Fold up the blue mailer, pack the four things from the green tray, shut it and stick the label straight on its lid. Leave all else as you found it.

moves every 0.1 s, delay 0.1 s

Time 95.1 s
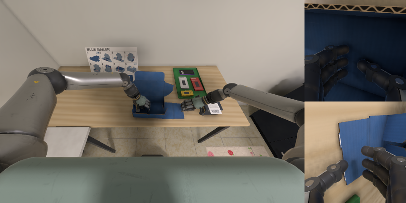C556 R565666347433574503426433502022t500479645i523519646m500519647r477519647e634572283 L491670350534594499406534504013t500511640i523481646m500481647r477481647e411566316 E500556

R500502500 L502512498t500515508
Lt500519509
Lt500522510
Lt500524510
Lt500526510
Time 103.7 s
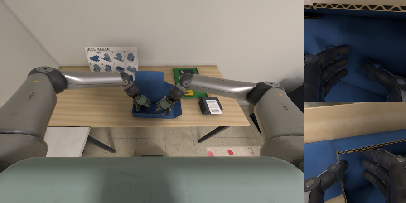C556 R519662341466594501406466505022t500479645i523518647m500519647r477519647e607574310 L492668350534594499406534504019t500517642i523481646m500481647r477481647e411565317 E500556

R511466502500500501500
R527479505500500502500i500499500
R541493506500500503500e533490477
R547500506500500504500
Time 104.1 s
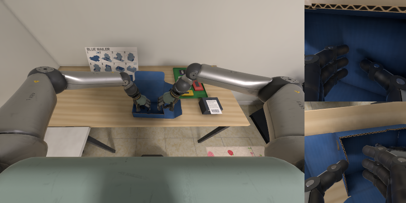C556 R525646341465594502407465504022t500479645i523521647m500519647r477519647e614568308 L492668351534594499406534505018t500516642i523481646m500481647r477481647e411565317 E500556

R548501506500500503500
R547502506499500503500
R548503507500500504500
R547508507500500504500
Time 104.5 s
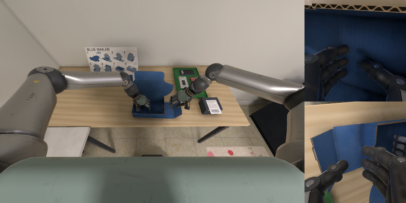C556 R545646344460592502409460505022t500479645i523520647m500519647r477519647e627565296 L491668351534594499406534504018t500517642i523481646m500481647r477481647e411565317 E500556

R545514507500500505500
R538521506500500505500
R531528505500500505500
R515535504500500504500e499508498
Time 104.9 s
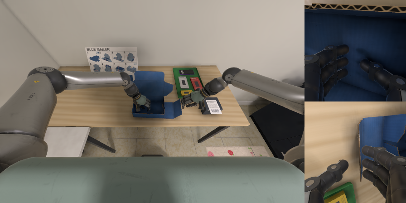C556 R563651346454589503411454504022t500479645i523520647m500519647r477519647e635565285 L491668351534594499406534504018t500517642i523481646m500481647r477481647e411565317 E500556

R503537502500500503500e494513505
R497524501e495510504
hold
hold
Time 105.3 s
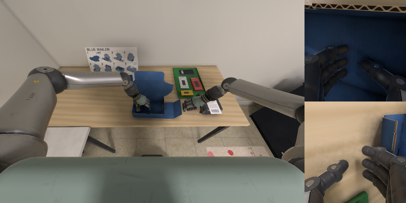C556 R569665347449586502414449504022t500479645i523520647m500519647r477519647e633570286 L491668351534594499406534504018t500517642i523481646m500481647r477481647e411565317 E500556

hold
hold
hold
R489503501500500502500
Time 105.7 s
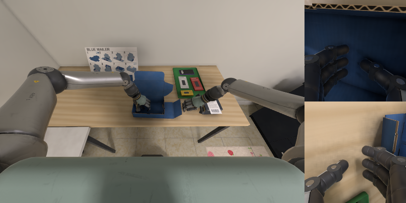C556 R569665347449586502414449504022t500479645i523520647m500519647r477519647e634570286 L491668351534594499406534504018t500517642i523481646m500481647r477481647e411565317 E500556

R480505501500500504500
R476504500500500506500
R475500500500500507500
R476496499500500507500
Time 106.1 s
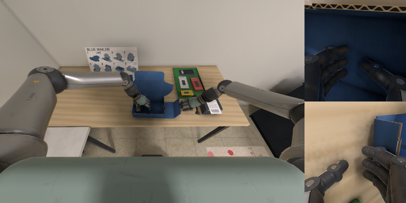C556 R560667347443582502418443504022t500479645i523519647m500519647r477519647e632572287 L491668351534594499406534504018t500517642i523481646m500481647r477481647e411565317 E500556

R477491499501500507500
R475487498501500509500
R476484498500500510500
R484489498
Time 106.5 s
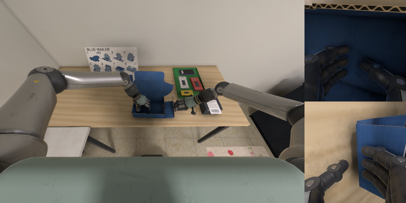C556 R550662346433575503426433503021t500479645i523519647m500518647r477518647e632574286 L491668351534594499406534504018t500517642i523481646m500481647r477481647e411565317 E500556

R493497500500500502500i500501500m500501500
Rr500502500
hold
R499498501m500502500
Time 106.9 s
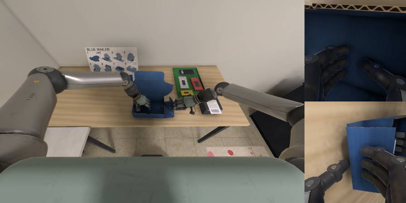C556 R548660346431572503428431503021t500479645i523518646m500518646r477518646e632575286 L491668351534594499406534504018t500517642i523481646m500481647r477481647e411565317 E500556

R500488505500500499500i500502500
R502478508500500498500
R502474506500500495500m500502501r500502501
R501476502499500493500m500501501
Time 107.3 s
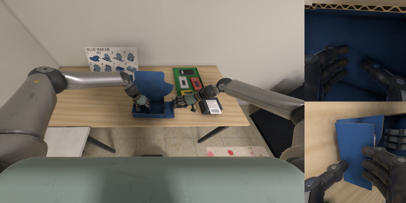C556 R548653348432573504427432503022t500479645i523519646m500519646r477519646e632573286 L491668351534594499406534504018t500517642i523481646m500481647r477481647e411565317 E500556

R506487500499499492500r500501500
R513501500499499492500i500500501m500499500r500499500 Lt500532506
R514516501499500493500
R512528501500500495500i500499500e496503505
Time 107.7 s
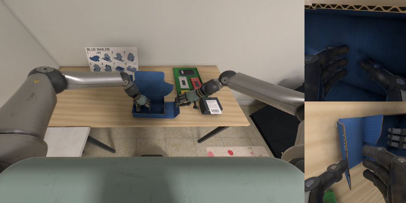C556 R553650348441581502419441504023t500479645i523520647m500520647r477520647e633569287 L492668351534594499406534504018t500517642i523481646m500481647r477481647e411565317 E500556

R503531500500500499500
R495529501500500502500 Lt500532507
R489526501500500506500
R488522501501500508500
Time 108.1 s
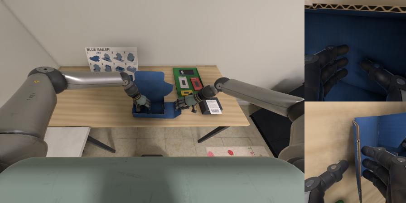C556 R553663348441581502420441503022t500479645i523519647m500519647r477519647e631572289 L491669351534594499406534504018t500517642i523481646m500481647r477481647e411565317 E500556

R493512501
hold
R499500501500501500500 Lt500531507
hold
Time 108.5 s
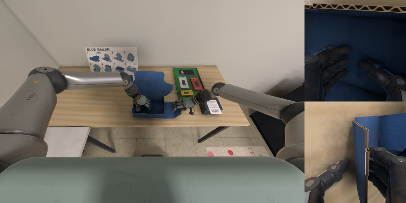C556 R550667348436577503423436503022t500479645i523519646m500519647r477519647e629576289 L491669351534594499406534504018t500517642i523481646m500481647r477481647e411565317 E500556

R498501500
R492501501500500501500
R485500501500500502500
R487495501500500500500
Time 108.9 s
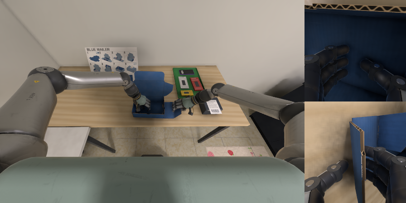C556 R548667348435576503424435503022t500479645i523519646m500519647r477519647e629577289 L491669351534594499406534504018t500517642i523481646m500481647r477481647e411565317 E500556

R492490501499500496500
R492485501499500492500
R488483501500500490500
R485481502500499489500
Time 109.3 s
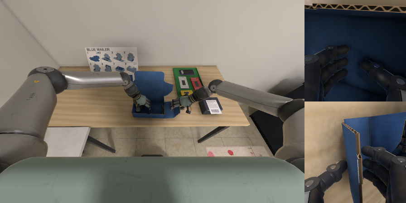C556 R544663348441581503419441504024t500478645i523519646m500519647r477519647e628576291 L491669351534594499406534504018t500517642i523481646m500481647r477481647e411565317 E500556

R482481502499499488500
R476479502499500486500t500503499
R471479502500500485500t500504499
R466483503500500485500e462486537
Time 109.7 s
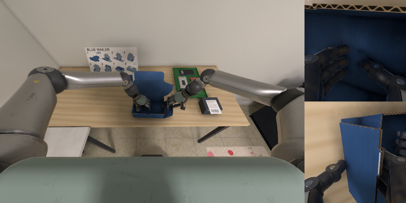C556 R537654348458591502410457504024t500477645i523519646m500519647r477519647e622571299 L491669351534594499406534504018t500517642i523481646m500481647r477481647e410565317 E500556

R465487503499500486500t500504499
R477493502500500491500
Rt500504500 Lt500531507
Lt500531507
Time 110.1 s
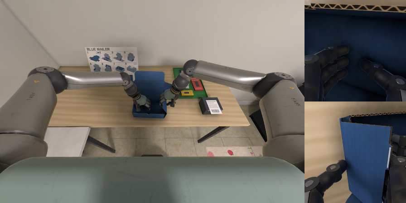C556 R527650349473596502404473504023t500478645i523519647m500519647r477519647e608566312 L492668350534594499406534505017t500516642i523481646m500481647r477481647e412565317 E500556

hold
Rt500504499
R500499501
R508491500499500502500t500503499 Lt500532507
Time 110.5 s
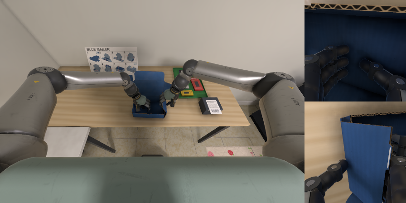C556 R527650349473596502404473504022t500480645i523519647m500519647r477519647e607566312 L491669351534594499406534504017t500516642i523481646m500481647r477481647e411565317 E500556

R518481500499500504500
R528478499500500505500
R533479499500500506500t500501499
R537483499500500507500t500499500
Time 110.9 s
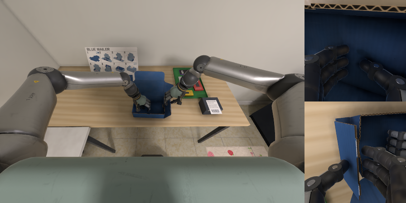C556 R534643348468595502405468505020t500482645i523519647m500519647r477519647e616563307 L492669350534594499406534504017t500516642i523481646m500481647r477481647e411565317 E500556

R540488499500499507500t500498500
R541497499500499506500
R540506499500500505500
R534517499499500505500 Lt500533507
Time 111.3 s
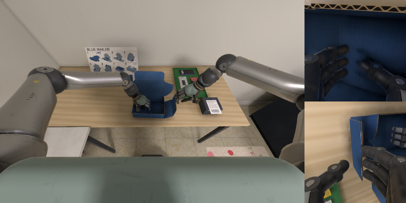C556 R553638348458591502409458504021t500481644i523519647m500519647r477519647e629561294 L491669351534594499406534504018t500516642i523481646m500481647r477481647e411565317 E500556

R527525500500500506500
R515533500500500506500e506509488
R504538500500500507500t500499500e500512497
R494538501500500507500
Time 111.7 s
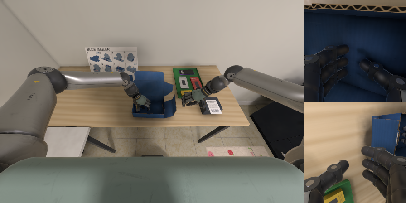C556 R563648347451587502413451504021t500480645i523519647m500519647r477519647e635564286 L491668351534594499406534504018t500516642i523481646m500481647r477481647e410565317 E500556

R489536501500500507500
R491524501
R497508501501501501500
Lt500533506
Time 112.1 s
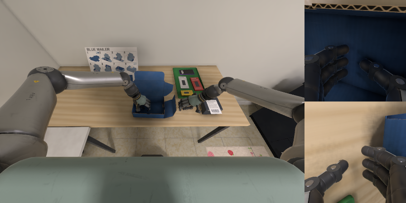C556 R560662347443582502418443503022t500479645i523519647m500519647r477519647e632571287 L491668351534594499406534504018t500516642i523481646m500481647r477481647e411565317 E500556

hold
hold
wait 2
R498500501
hold
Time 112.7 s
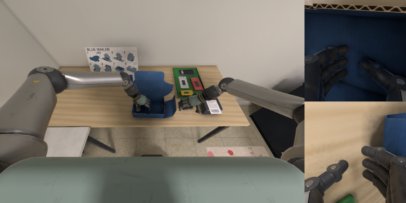C556 R560662347443582503418443504022t500479645i523519647m500519647r477519647e633571286 L491668351534594499406534504019t500517642i523481646m500481647r477481647e411565317 E500556

hold
hold
R484505500500500504500
R469508498500500508500
R468501497500500511500
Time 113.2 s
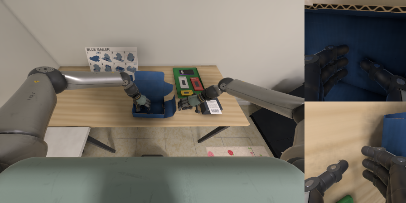C556 R557662348441581503419441504022t500479645i523519647m500519647r477519647e632572287 L491668351534594499406534504019t500517642i523481646m500481647r477481647e411565317 E500556

R472489497500500513500
R473481497501500514500
R472480497501500514500
R472480499500500512500
